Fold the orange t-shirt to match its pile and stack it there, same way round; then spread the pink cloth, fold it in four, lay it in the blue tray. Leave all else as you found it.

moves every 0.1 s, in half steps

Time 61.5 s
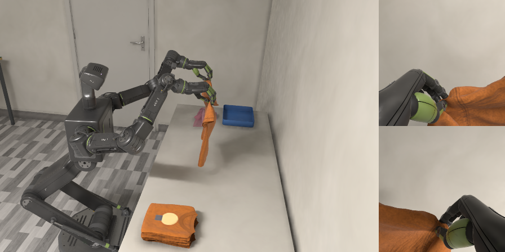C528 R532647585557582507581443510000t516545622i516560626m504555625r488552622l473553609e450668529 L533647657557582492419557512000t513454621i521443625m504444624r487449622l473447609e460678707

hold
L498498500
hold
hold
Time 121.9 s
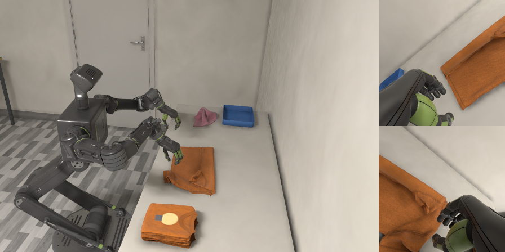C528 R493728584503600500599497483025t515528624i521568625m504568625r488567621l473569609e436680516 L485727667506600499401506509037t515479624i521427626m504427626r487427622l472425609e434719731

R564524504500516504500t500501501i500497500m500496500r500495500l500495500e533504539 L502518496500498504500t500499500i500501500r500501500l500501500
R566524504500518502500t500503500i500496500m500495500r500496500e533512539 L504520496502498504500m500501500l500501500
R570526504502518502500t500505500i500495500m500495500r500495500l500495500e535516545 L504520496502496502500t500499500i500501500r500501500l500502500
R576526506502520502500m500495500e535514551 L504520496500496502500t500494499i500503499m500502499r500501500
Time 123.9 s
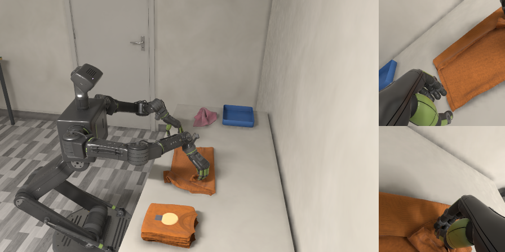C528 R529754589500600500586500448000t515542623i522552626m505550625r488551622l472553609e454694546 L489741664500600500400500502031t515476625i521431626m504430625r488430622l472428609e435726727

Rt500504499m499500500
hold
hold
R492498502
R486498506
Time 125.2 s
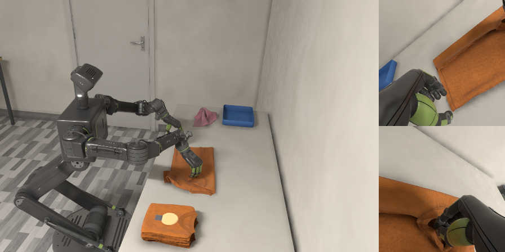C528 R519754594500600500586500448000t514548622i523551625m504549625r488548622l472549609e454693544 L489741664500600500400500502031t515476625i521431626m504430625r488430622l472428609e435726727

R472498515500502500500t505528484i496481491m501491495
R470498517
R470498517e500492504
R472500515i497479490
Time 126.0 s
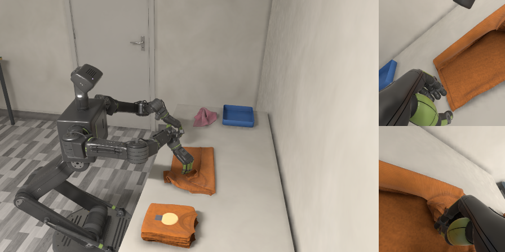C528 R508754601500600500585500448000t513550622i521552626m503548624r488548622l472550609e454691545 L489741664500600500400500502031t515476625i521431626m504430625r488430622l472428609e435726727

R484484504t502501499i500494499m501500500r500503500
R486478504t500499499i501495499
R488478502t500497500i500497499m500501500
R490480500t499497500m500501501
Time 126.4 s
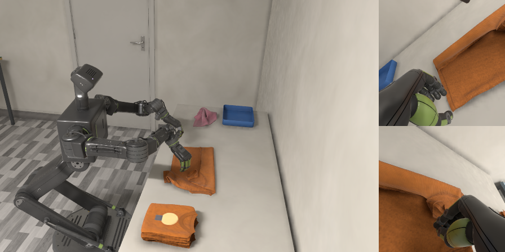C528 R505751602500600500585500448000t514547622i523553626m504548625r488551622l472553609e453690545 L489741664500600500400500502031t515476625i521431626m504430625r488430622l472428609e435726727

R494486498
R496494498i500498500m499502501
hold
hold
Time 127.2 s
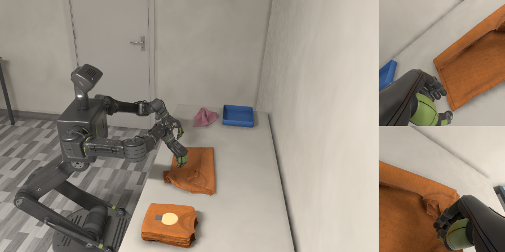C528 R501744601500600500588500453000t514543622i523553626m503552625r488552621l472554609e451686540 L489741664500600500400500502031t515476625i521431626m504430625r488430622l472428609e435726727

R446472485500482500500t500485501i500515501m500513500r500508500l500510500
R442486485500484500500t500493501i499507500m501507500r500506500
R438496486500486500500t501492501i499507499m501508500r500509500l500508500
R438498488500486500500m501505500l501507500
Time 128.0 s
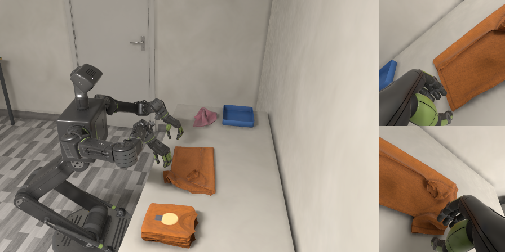C528 R477739595500600500596500472031t515523624i522570626m504570626r487569621l473571609e444683526 L489741664500600500400500502031t515476625i521431626m504430625r488430622l472428609e435726727

hold
hold
hold
hold
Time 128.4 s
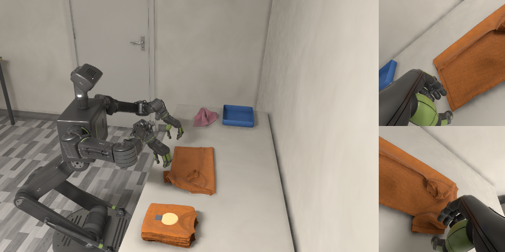C528 R477739596500600500596500472030t515524624i521569625m504569625r487570622l473571609e444683526 L489741664500600500400500502031t515476625i521431626m504430625r488430622l472428609e435726727

R492512502500498500500 L498508498
R488528504500496498500e504510504 L498522498
R490536504500494498500e504514502 L500532498
R492540504500494500500e504518500 L500536496
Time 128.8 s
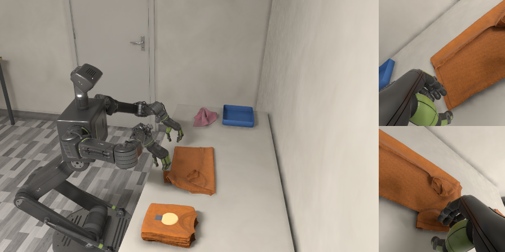C528 R475746596500600500597500475030t515524624i521569625m504569625r487570622l473571609e445685527 L489746664500600500400500502031t515476625i521431626m504430625r488430622l472428609e433728727

R496544504500496500500 L498538496
R500542502500496500500 L498538496500498500500
R506536502 L498536498
R510530500 L498530498
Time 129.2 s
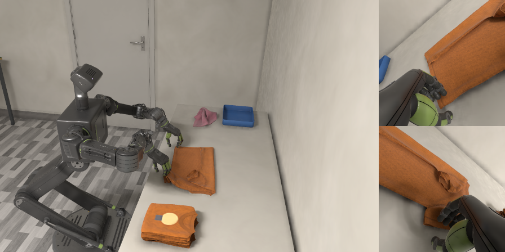C528 R476755597500600500597500477030t515524624i521569625m504569625r487570622l473571609e446690527 L489755663500600500400500502031t515476625i521431626m504430625r488430622l472428609e431732727

R506516500 L498516500
hold
hold
hold
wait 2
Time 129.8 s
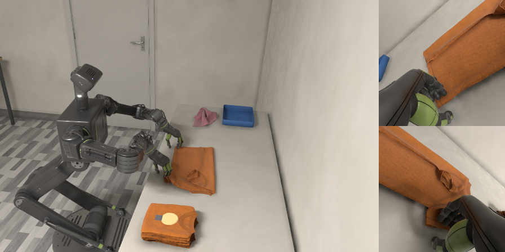C528 R477756597500600500597500477030t515524624i521569625m504569625r487570622l473571609e446691528 L489756663500600500400500502031t515476625i521431626m504430625r488430622l472428609e430733728

R498502498 L500500498
R498504498 L500504498
R498504500 L498506500
R498504500 L498504500
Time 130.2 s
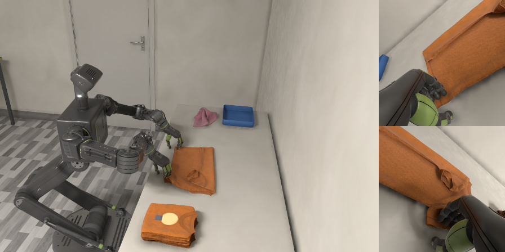C528 R477757597500600500597500477030t515524624i521569625m504569625r487570622l473571609e446692528 L489757663500600500400500501031t515476625i521431626m504430625r488430622l472428609e430733728

R498504500 L498502500
R498504498 L498504498
R500504498 L498506498
R498504500i500500501m500500501 Li500499500
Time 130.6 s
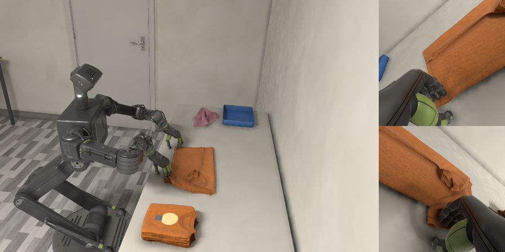C528 R477758597501600500597499477029t515524624i521569625m504569625r487570622l473571609e446693528 L490758663501600500400501501030t515476625i521432626m504431625r488430622l472428609e429733728

R498504500
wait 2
R498504498t501502500i500498500m500499500r500493500l500494500 Lt500496499i500501499r500506500l500507500
R500504498t501508499i500496499m500498500 L500506500t501491498i500504499m500502500
Rt500503500i500498500m500499500l500495500 Lt500496499i500501500m500501500l500505500
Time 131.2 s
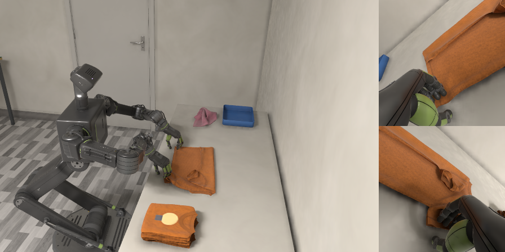C528 R477758597501600500597499477025t515527624i521567625m504568625r487565622l473567609e446693528 L490758663501600500400501501025t515472624i521433625m504432625r488435622l472433609e429734728

R500502498t501512497i500493498m500496499r500497500l500497500 L500504500t501487497i500507499m500503500
Rt500501500i500499500m500499500r500499500 Lt499501501i500502501m500503501r500499500l500499500
R500502500t501511497i500494498m500497499r500499500 L500504498t500495499i500502500m500501500r500501500l500501500
R500502500t499498501i500501501m500501501r500499500l500499500 L500504498t499504502i500501501m500502501
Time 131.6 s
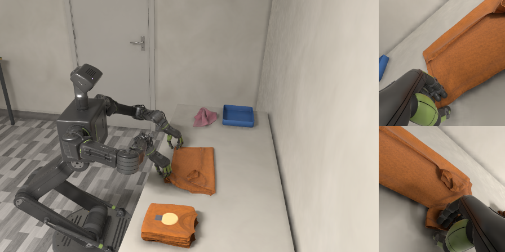C528 R478758597501600500597499477014t516534623i521563624m504564624r487562622l473564609e446693528 L490758663501600500400501501016t515467623i521437625m504435625r488436622l472434609e430734727

R500502498t501510497i500495499m500498500l500499500 L500504500t500496499i500502500m500501500r500504500l500504500
R502500498t499496502i500500501m500498501 L500504500t501487496i500506498m500503499
Rt499494502i500502501m500500501r500499500l500499500 L500504498t500498500i500501500m500500501r500504500l500503500
Rt500502500i500499500m500500501r500498500l500498500 L500504498t501494498i500504499m500502500
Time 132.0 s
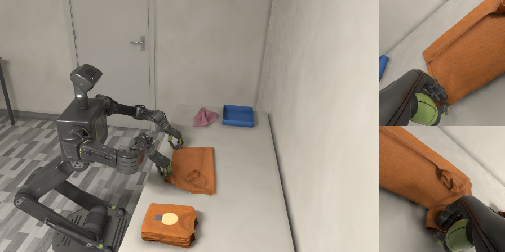C528 R478758597500600500597500477011t515535623i520560624m504562624r488561622l473563609e446693528 L491758663501600500400501501004t516459621i521441624m504438624r488440622l472438609e430734727

R500502498t502520492i500491497m500496499r500497500l500497500 L500502500t499507503i500499502m500502502r500501500
R502502498t502522492r500498500l500498500 L500504498t499504502i500500501m500502501r500501500l500501500
R502502498t499495503i500501502m500498501 L500504498i500500501m500503501
Rt499487504i500506502m500499502r500498500l500498500 L500506500i500499501m500499501r500504500l501504500
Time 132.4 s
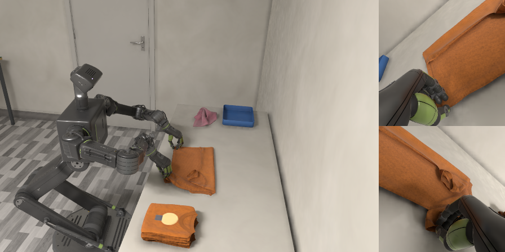C528 R479758597500600500597500478000t516544621i521557624m504558624r488558621l473560609e446693527 L492758663501600500400501501007t515464624i521443624m504442624r488441622l472439609e430733727

R502502498m500498502 L500504500t502486495i500505498m500502499
R502504498m500497501r500495500l500495500 L500504500t504473488i500512495m500506497r500504500l500504500
Rm500496501r500495500l500495500 L502506498t504469484i499515493m500508497r500502500
R500504500m500496501r500495500l500495500 Lt504477488
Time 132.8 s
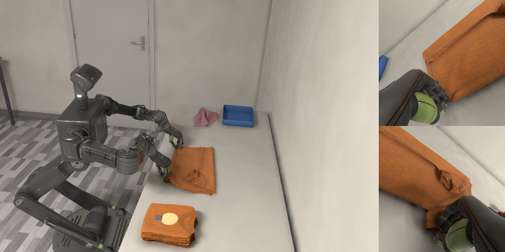C528 R479758597501600500597499477009t515533624i521560625m504554625r487554622l472556609e446693527 L492758663501600500400501501000t514452620i521446623m504446622r488446622l472444610e430734727

Rm500496501r500495500l500495500 L500504500t505479489
R498504500m500496501r500495500l500495500 Li500515494m501504499r500501500l500501500
Rm500496500r500496500 Lt506480489r500502500l500502500
R500498500500500500500t501510498i500497499m500499499r500502500l501502500 L500498500500500500500t501507505i501499502m500500502r500505500l500505500
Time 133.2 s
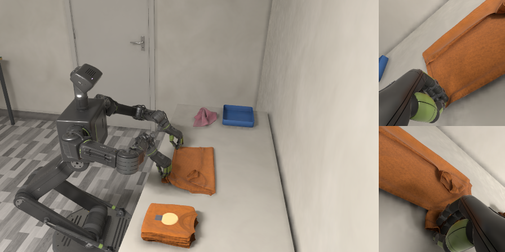C528 R480758597501600500597499477008t515532624i521561625m504549625r487549622l472550609e446693527 L492758663501600500400501502000t514450619i521446624m504447623r488446622l472444610e430734727

Rt503523492i500490497m500496497 Lt501507505i500501501m500501502r500505500l500506500
Rt504533485i500483494m501493496r500503500 Lt501505504i500503501m500502502r500505500
Rt503527486i499486494m501492496r500501500l499500500 Lt501499501i500504500m500504500
Ri499486494r500499500l500499500 Li500505499m500505500
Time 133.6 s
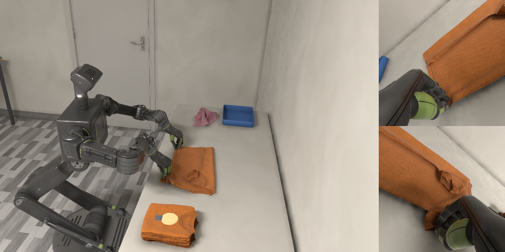C528 R480758597501600500597499477000t517545621i522557624m505547624r487551622l473553609e446693528 L493758663501600500400501502000t515456624i521446626m504449625r487452622l472450610e431733727

Rt503524487i499485494m500492496r500498500l500498500 Lt500496500i500506499
Rt503524487m500491496 Li500506499
Rr500498500 Lt501495498m500502499
Rt502522487i498483493l500498500 Lt502480492i498512495m500507497
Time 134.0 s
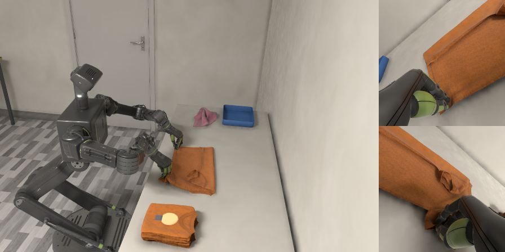C528 R480758597501600500597499477000t517549620i522558624m504541622r487549622l473551609e446693527 L493757663501600500400501502000t515457625i522448626m504451626r488453622l472451610e431733727

Ri498482493m501497499r500498500 Lt504467485i497519492m501510495
Rm501497499 Lt505461480i497523489m502512494
Rt503521488 Lt506464480m502511494
Li497523489
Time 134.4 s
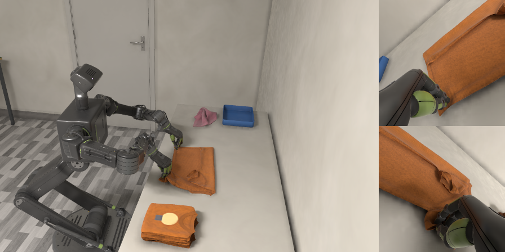C528 R480758597501600500597499477000t517550620i524557625m505540622r487547622l472549610e446693527 L493758663501600500400501502000t513451624i521449626m503453625r488453622l472451610e431733727

Rt502521488m500497498 Lt507466481
Ri496482492
hold
Ri495483493
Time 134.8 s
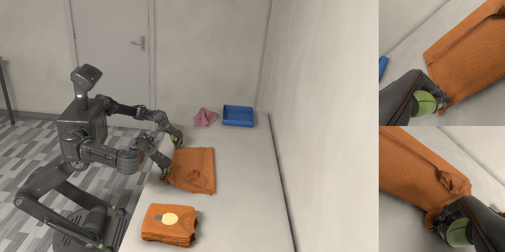C528 R480758597501600500597499477000t516554618i526555624m505539621r487547622l472549609e446693527 L493758663501600500400501502000t513450623i522449626m503453625r488453622l472451610e431733727

Rt503517490
hold
hold
Ri497484493
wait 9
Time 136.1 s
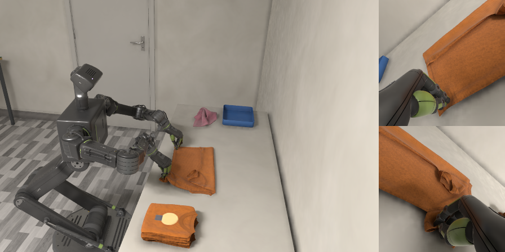C528 R480758597501600500597499477000t516556618i524554625m505539620r487547622l472549609e446693527 L493758663501600500400501502000t513450623i522449626m503453625r488453622l472451610e431733727

L496494500
L496488500
L498482500
L500480498
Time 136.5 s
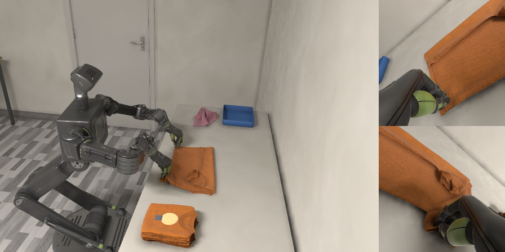C528 R480758597501600500597499477000t516556617i524554625m505539620r487547622l472549609e446693527 L492755663500600500400501502000t513450623i522449626m503453625r488453622l472451610e431733726

L500486498
hold
Lt502506501i499501499m501497500r500496500l500498500
Lt501507500i499500500l501496500
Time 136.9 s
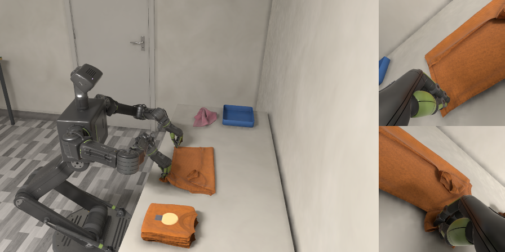C528 R480758597501600500597499477000t516556617i524554625m505539620r487547622l472549609e446693527 L493754663501600500400501502000t513451624i522448626m503453625r488452622l472450609e432732726

Li500501500m501497500
Lt500501499i500504499l500498500
hold
Lt500499499i500503499
Lm499499501
L496496500t500500499i500502500m499498501
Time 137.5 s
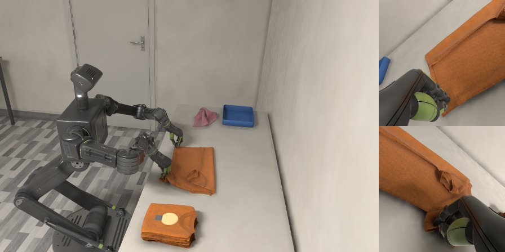C528 R480758597501600500597499477000t516556617i524554625m505539620r487547622l472549609e446693527 L493754663501600500400501502000t515455623i523448626m504451625r487449622l472447609e432732726

L496496500500500498500t499504500i500499500m499495501r500497500l500497500
L496496498t499510501i500493500m499491501r500492500l499493500
L494498498500500498500t500511501i500490501m499492501l500492500
Lt501511501i500489500m501491500r500492500l500492500
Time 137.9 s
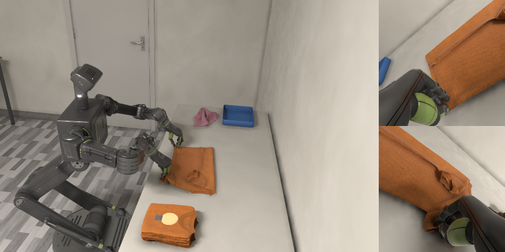C528 R480758597501600500597499477000t516556617i524554625m505539620r487547622l472549609e446693527 L492754663502600500400502502005t514463623i523443626m502443626r487443622l472441609e431732727

L496498500500500498500r500494500l501494500
L496496500500500496500t501506500i499494499m501493499r500493500l500494500
L494496500t500503500i499497499m500496500
Lt500504500i499495499m500495500r500495500l500495500
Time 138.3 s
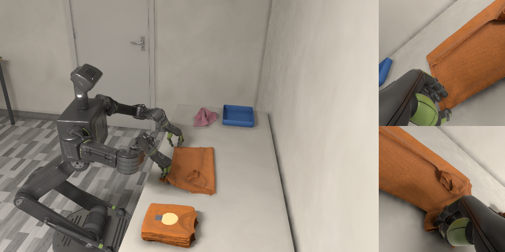C528 R480758597501600500597499477000t516556617i524554625m505539620r487547622l472549609e446693527 L491754663504600500400504501022t514472624i522435626m503435625r487435622l472433609e431732727

L494498498500500498500t501503501i499497500
L494498498t501505501i500496500m501495500r500495500l500495500
L494498500500502498500i500497500
L496496500t500505500i500495500m500495500r500495500l500495500
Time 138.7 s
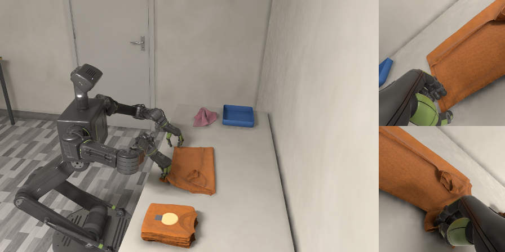C528 R480758597501600500597499477000t516556617i524554625m505539620r487547622l472549609e446693527 L491754663505600499400505502030t515476624i521431625m504431625r487430622l472429609e430733728

L496496500500500496500t500503500
L496496498t500505500i500495500m500495500r500495500l500495500
L494498500
L496498500500500498500
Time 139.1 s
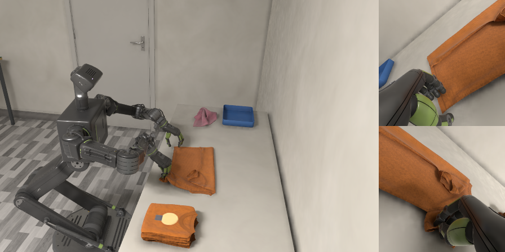C528 R480758597501600500597499477000t516556617i524554625m505539620r487547622l472549609e446693527 L490754663507600499400507502042t515481624i521425625m504425625r487424622l472423610e429733728

hold
L498498498
hold
hold
L498502500
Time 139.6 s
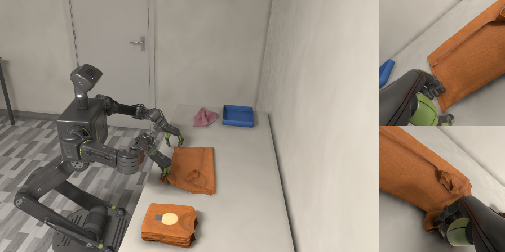C528 R480758597501600500597499477000t516556617i524554625m505539620r487547622l472549609e446693527 L490754663507600499400507502043t515482624i521424625m504424625r487424622l472422610e429733728

L498508500
L498510500
L498510498
hold
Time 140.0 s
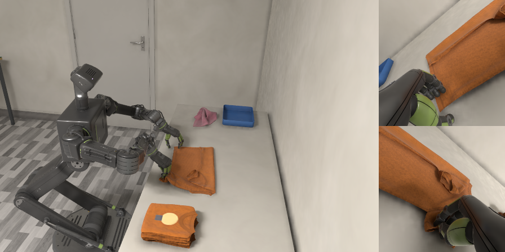C528 R480758597501600500597499477000t516556617i524554625m505539620r487547622l472549609e446693527 L490756663507600499400507502043t515482624i521424625m504424625r487424622l472422610e428734729

hold
L500498500
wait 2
L498500500
L498502500
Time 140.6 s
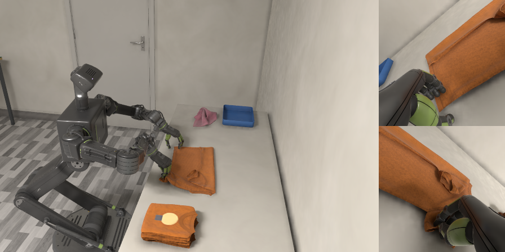C528 R480758597501600500597499477000t516556617i524554625m505539620r487547622l472549609e446693527 L490757663507600499400507502043t515482624i521424625m504424625r487424622l472422610e428734729

L498504498
L498506498
L500506498
L500506500
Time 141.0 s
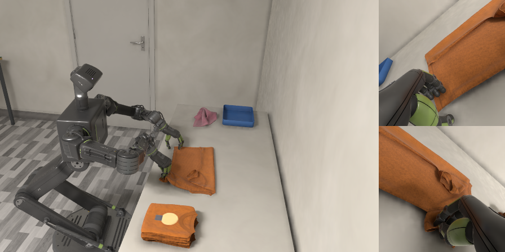C528 R480758597501600500597499477000t516556617i524554625m505539620r487547622l472549609e446693527 L490757663507600499400507502044t515483624i521424625m504424625r487424622l472422610e428734729

hold
L498506500
L498506500502500500500t500499500
hold
hold
